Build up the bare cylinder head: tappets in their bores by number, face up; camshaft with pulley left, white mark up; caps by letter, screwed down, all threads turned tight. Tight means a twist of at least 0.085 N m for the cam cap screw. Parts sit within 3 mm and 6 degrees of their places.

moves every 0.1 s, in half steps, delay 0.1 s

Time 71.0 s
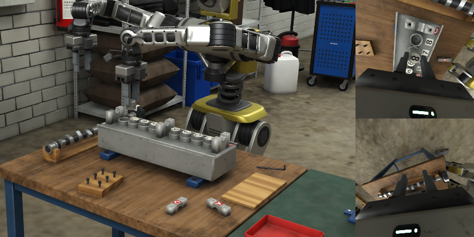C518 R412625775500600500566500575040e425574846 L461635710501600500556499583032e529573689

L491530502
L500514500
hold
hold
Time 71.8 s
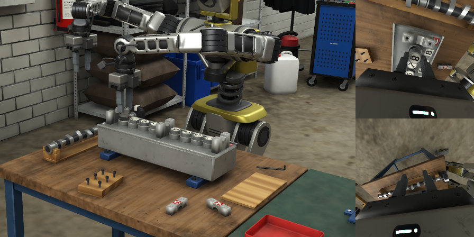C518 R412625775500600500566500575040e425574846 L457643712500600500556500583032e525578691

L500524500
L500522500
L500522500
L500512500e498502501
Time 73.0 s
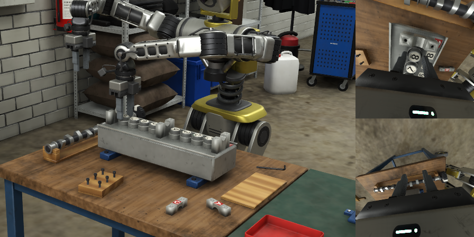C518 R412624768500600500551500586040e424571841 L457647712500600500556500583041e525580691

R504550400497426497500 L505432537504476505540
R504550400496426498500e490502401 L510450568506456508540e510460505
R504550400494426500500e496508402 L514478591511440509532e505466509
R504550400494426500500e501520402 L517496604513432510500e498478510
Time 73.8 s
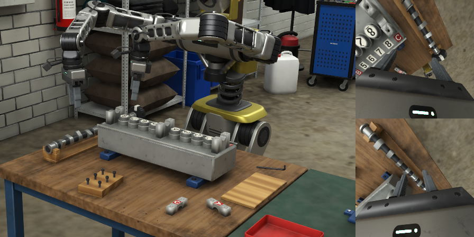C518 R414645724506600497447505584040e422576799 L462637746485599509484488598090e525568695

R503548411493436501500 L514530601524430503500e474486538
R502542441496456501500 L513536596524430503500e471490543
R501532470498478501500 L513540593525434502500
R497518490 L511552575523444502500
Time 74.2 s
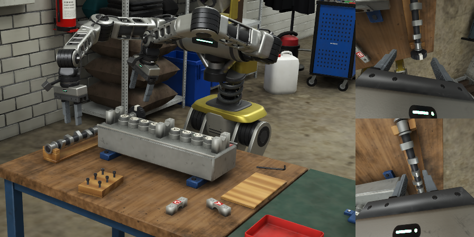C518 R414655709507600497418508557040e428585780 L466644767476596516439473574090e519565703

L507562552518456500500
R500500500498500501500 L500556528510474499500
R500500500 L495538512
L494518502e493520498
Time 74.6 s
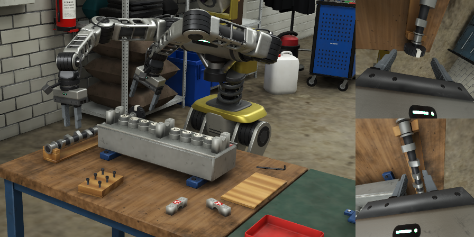C518 R414656708506600496417507555040e429587779 L466656777471594519422466552090e512569712

Le499512493
L500500497
hold
L500502500
R500510500 L497510503
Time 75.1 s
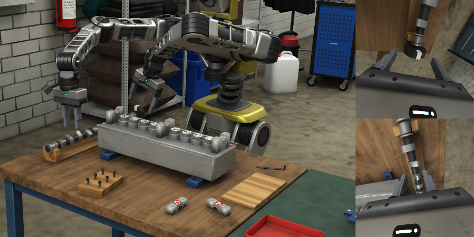C518 R414656708506600496417507555040e429587779 L466657777471594519422466552090e512571711

R500522500 L494520505e493528498
R500532500 L491530505e492546491
R502536499 L488534505e492552491
R503538497 L490536506e490558498
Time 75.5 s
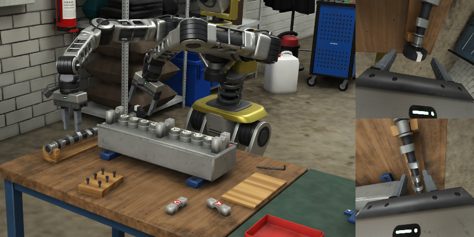C518 R414661708506600496417507555040e429590778 L465662778471594519422466552090e510579710

R504536499 L488534507e493558498
R502532499 L490528506501500502500e497544497
R500524500 L494522505e499532498
R500514500 L497514503
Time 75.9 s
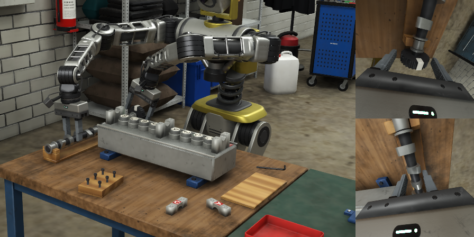C518 R415669708506600496417507555040e430594777 L463669779471594519422465552090e509589710

hold
hold
R502498499500500500460 L500498500500500500460
L500498500500500500460
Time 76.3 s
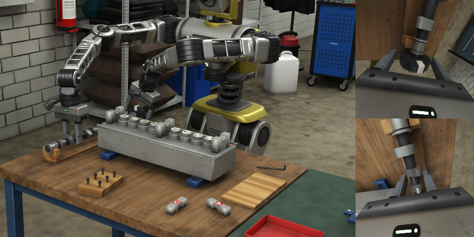C518 R415670708506600496417507555038e430594776 L462670780471594519422465552090e509590710

L500500500500500500460
L502500499500500500490
L502500499500500500490
L502500499499500498490
R500496500 L500498500
R500484500 L500486500
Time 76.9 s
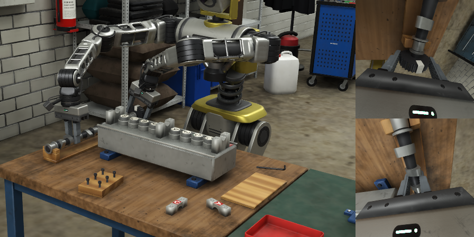C518 R415670708506600496417507556023e430594776 L462670780471594519422465552072e509590710

R500468500 L500470500
R500446500 L500448500
R500430500 L503436500
R500420500 L503426500
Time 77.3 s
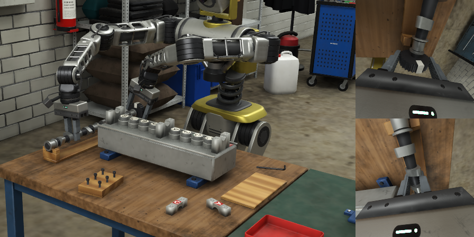C518 R415666708507600496417508556023e430592777 L462665780472594519422466552072e510588710

R500418500 L503422500e509462492
R500408500 L501414502e512452493
R502402499498500501500 L506406498501500502500e515450493
R503402495498506501500 L520406483501506502500e528454474
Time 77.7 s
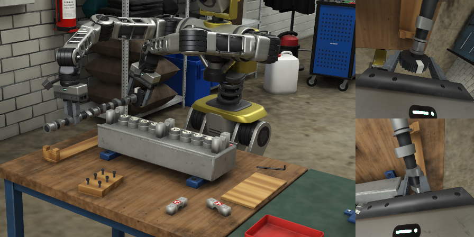C518 R415650708507600496417508556023e429584779 L462650779472594519422466553072e512580708

R505412488498514501500 L541418465501514502500e542464454
R510436481497520500500 L559442445498520501500e557478434
R513458478497524500500 L571464432498524501500e569494424
R513476478498526501500 L573480425501526502500e581506419
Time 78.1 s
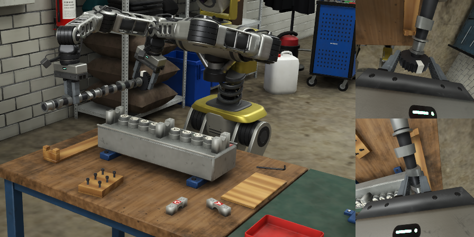C518 R415634705506600495423508564023e431577778 L470634772474594521427466560072e520572699

R515482477498526501500 L572488421501526502500e589508425
R516486481497526500500 L572492418500528500500e594516431
R517486483497528500500 L572492418498528501500e599522440
R520486486498528501500 L569492418498528501500e605522448
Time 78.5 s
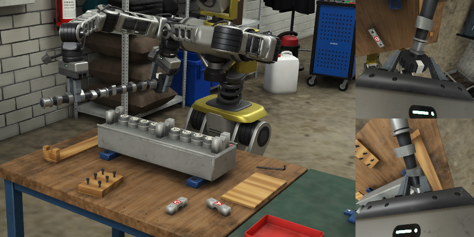C518 R418632700505600494440508580023e434575774 L487631753480594527443467575072e544576679

R522488486498526501500 L568492416498528501500e612520456
R524488491497528500500 L567492415498528501500e611522467
R526488494497528500500 L567494415498528501500e611522477
R529488497498528501500 L564494415498528501500e606524486
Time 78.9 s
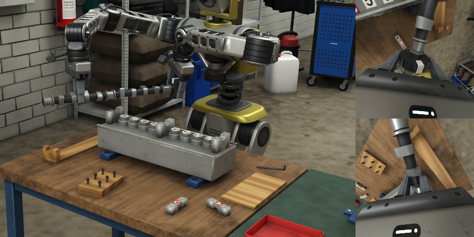C518 R423631697503600492459509591023e435574773 L501631734486594530461467586072e567581671

R533486499498528501500 L566492413500530503500e602520497
R535488502498528501500 L563492410498530501500e596516503
R539488503499530498500 L561492412498530501500e586510509
R542488506499530498500 L560494410498532501500e576510512
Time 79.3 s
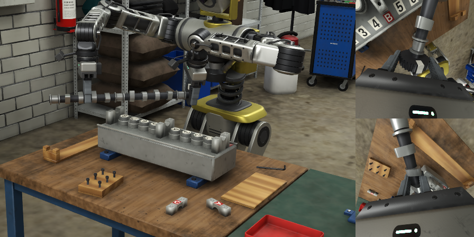C518 R430630697501600490480510598023e435570774 L515631715493594532481467593072e587585671

R546490508499530498500 L559494409498532501500e564508514
R552490511500532500500 L558494407498534501500e553510513
R557490515500534500500 L556494405498534501500e542510512
R561490517499534498500 L554494405498536501500e529506510
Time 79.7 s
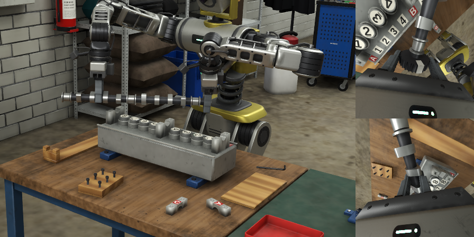C518 R441630698498599490505510599023e436566776 L527630695501595532505467594072e599588674

R564490517499534498500 L549494406498536501500e519500507
R565490516499534498500 L543492409497534500500e511498504
R568490516499534498500 L539492410497534500500e500498500
R571492516500534500500 L535494411497536500500e489498496
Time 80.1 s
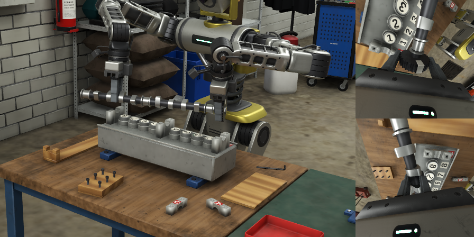C518 R453630700496599489529512595023e438562776 L536630677509595531527468591072e601588675

R570496514500532500500 L528500416497534500500e485500494
R557508512502526499500 L520510431497528500500e485502494
R542520509502518499500 L513522450499520498500e489506496
R524526506502510499500 L507528474499510498500e493504498
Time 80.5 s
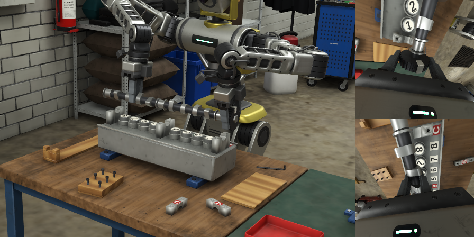C518 R468633703493599490553512584023e445557772 L542632658516595527550469581072e598589673

R510522505 L502524490497504500500
R501508504 L500510497497500500500
hold
hold
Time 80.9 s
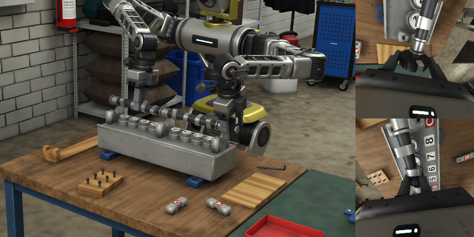C518 R470638703493599490556512582023e445559770 L542638656517595526553469579072e598589673

R501490504
hold
R500494506 L501496502
R500500506 L500502503
R500508506 L501510504
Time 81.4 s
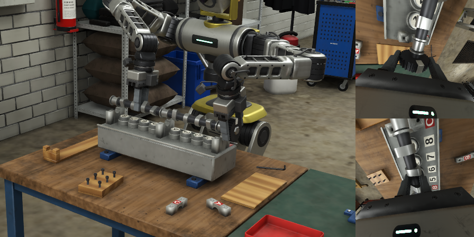C518 R470638703493599490556512582023e445559770 L542638656517595526553469579072e598590673

R500512506 L501514502
R500512506e499506496 L501514502
R500512506e499506496 L500514500
R501512504e499506496 L500514500
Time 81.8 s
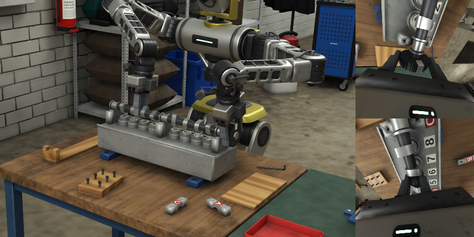C518 R470643703493599490555512582023e445561769 L542643657517595526553469579072e598591673

R501512504e500508494 L502514499
R501504504e500504497 L503506500
Re500502500
hold
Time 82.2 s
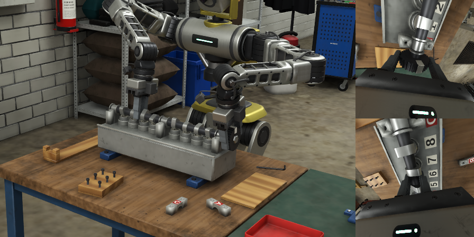C518 R470645703493599490555513582023e445562768 L542645656517595526553469579072e598592673

hold
R501508504502498499532
hold
R501508504
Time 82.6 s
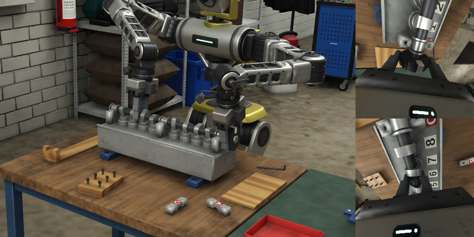C518 R470646704493599490555512583043e445562769 L542645656516595526553469579072e598592673

hold
L503508500500500497514
hold
hold
